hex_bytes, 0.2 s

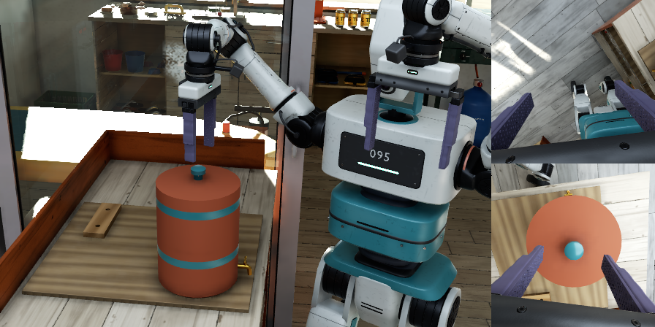R -88 582 1403, 0 100 0, -36 0 -93, 92. L 301 444 1083, 0 100 0, -84 0 55, 128. Base. Camera 945, 1 40 92, 100 -3 0

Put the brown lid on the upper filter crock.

8747B16E38107FC8030DE800800800800800800000800800800
